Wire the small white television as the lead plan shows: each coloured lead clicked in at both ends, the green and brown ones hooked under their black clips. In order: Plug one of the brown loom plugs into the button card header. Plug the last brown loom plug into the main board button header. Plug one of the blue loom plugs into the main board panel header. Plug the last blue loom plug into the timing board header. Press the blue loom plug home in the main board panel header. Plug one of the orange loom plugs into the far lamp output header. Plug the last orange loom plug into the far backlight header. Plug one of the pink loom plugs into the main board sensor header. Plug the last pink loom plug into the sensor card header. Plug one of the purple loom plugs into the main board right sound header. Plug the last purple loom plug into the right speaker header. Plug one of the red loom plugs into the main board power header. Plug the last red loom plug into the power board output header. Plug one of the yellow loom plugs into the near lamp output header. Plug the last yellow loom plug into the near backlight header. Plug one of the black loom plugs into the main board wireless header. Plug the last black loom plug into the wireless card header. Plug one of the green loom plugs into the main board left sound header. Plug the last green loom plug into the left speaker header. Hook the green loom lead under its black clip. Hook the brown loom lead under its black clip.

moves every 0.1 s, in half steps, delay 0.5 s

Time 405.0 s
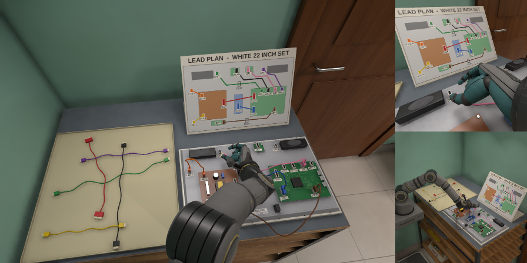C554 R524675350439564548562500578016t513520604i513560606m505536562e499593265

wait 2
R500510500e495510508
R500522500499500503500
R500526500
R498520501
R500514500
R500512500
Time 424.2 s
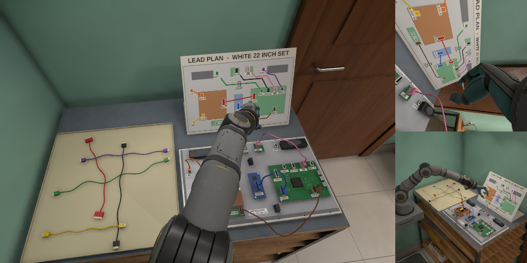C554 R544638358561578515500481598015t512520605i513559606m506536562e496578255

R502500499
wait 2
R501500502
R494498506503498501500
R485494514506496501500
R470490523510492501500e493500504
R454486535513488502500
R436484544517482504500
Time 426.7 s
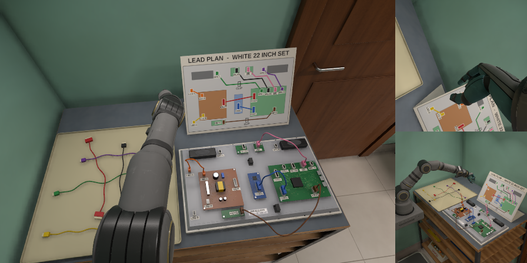C554 R475643373522592533459478589015t512520605i513559606m506536562e478580261

R506482482503530458500e452504490
R510468489512528458500e453502489
R509458495518522456500e455502488
R503454498520516457500e457502487
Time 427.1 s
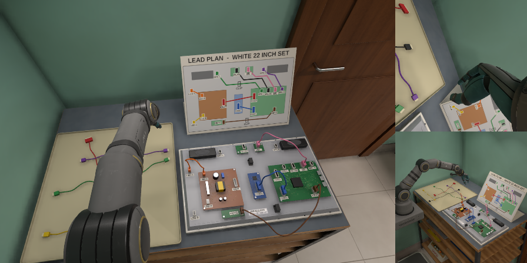C554 R464650364534593511467501594015t512520605i513559606m506536562e468581261

R499454498519508458500
R495460496515502463500
R495470496510498470500
R498482497
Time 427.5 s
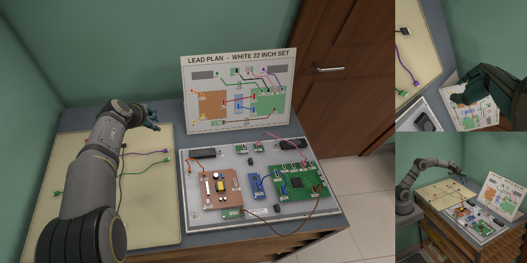C554 R465646361556582506483504599015t512520605i513559606m506536562e460582259

hold
R502496499501500497500
hold
hold
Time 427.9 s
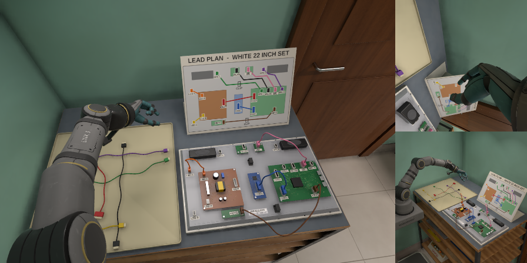C554 R465639361573568511486498599015t512520605i513559606m506536562e454582257

hold
hold
R501506502t500502500i500498500
R501540502t500504499i500496499
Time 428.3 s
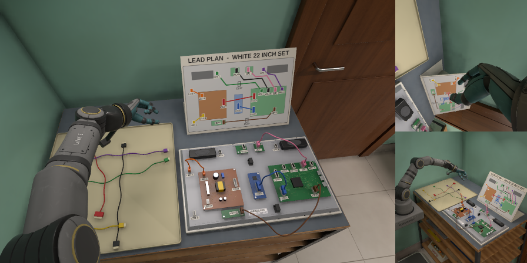C554 R465638361575565512486497599015t512520605i513559606m506536562e453582257

R501578502t501508498i501492498m500500498
R502610499t500501500i500499500m500501500
R502620499
R502624499
R502624499
R502618499
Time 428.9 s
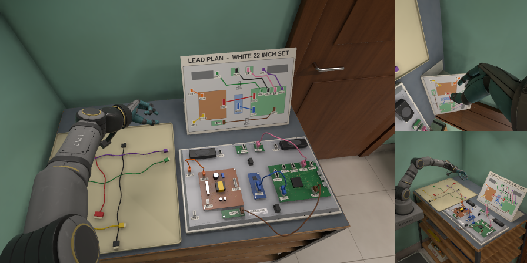C554 R465641361575565512486498599012t513522604i513556605m506536562e452582257

R502610499500498500500
R500592500
R503572501
R503544501
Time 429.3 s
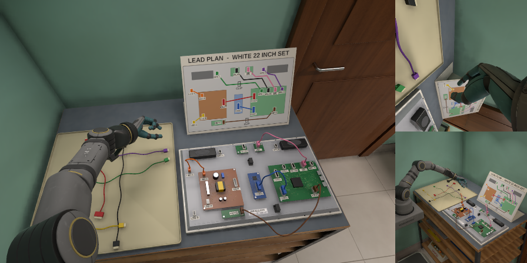C554 R465661361575565512486498599011t513523605i513556605m506537562e448590261

hold
hold
R500500500
hold
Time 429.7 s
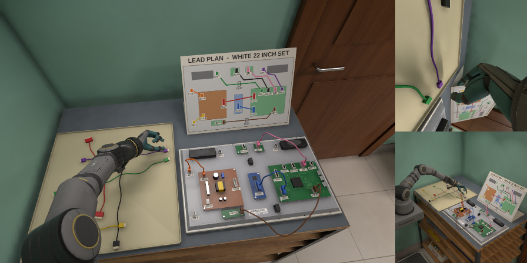C554 R465678361576564512486498599012t513522605i513556605m506537562e444601265

hold
hold
hold
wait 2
R502510499499500498500
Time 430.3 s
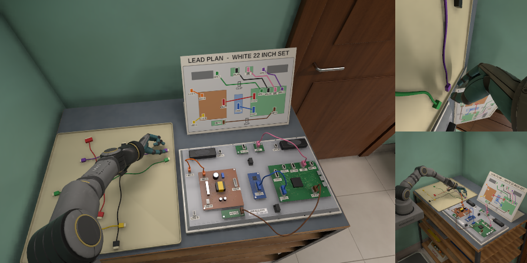C554 R465682361575564513485498599012t513522605i513556605m506537562e444605266

R502522499498498497500
R502526499
R500520500
R500514500
R502512499
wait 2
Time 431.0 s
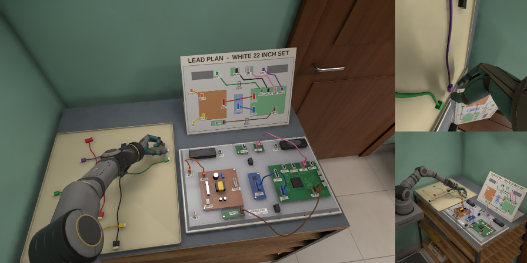C554 R465684361576564513485499599012t513522605i513556605m506537562e443606266

hold
Rt501503500i500497500
Rt500505500i500495500
Ri500494500
